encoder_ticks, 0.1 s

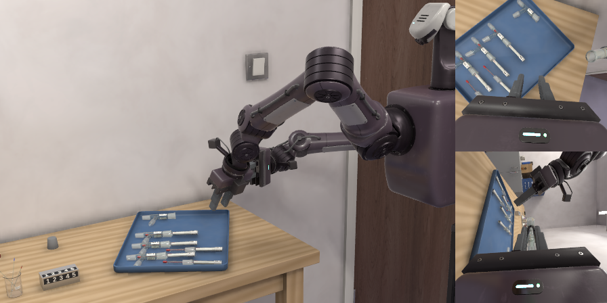R joints 66 -19 -71 39 -39 43 128, 449 371 150, -34 94 0, 0 0 100, 15. L joints 36 136 -56 132 -31 5 -58, 358 491 112, 50 10 -86, 21 -98 1, 30. Torso joints 639. Camera -916 1176 633, 84 -47 -25, -50 -87 -3
2800,1834,1246,2491,1601,2541,3500,15,2457,3591,1413,3555,1695,2103,1390,30,639

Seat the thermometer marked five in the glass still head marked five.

2800,1834,1246,2490,1601,2541,3500,0,2444,3578,1411,3581,1650,1995,1549,30,639
